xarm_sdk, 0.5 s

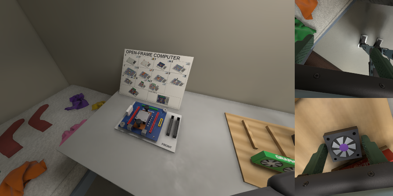R 291 -712 23, 0 0 -100, 66 -75 0, 66. L 358 460 102, -1 0 -100, 0 -100 0, 110. Base. Camera 220 -14 443, 74 -13 -66, -17 -99 0
right.set_servo_cartesian([291.0, -712.1, 23.1, -179.8, -0.3, 41.4])
right.set_gripper_position(512)
left.set_servo_cartesian([357.9, 460.2, 102.4, 179.8, 0.4, 0.0])
left.set_gripper_position(850)
base.move(0.0, 0.0, 0.0)

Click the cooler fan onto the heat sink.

right.set_gripper_position(373)
base.move(0.0, 0.1, 0.0)
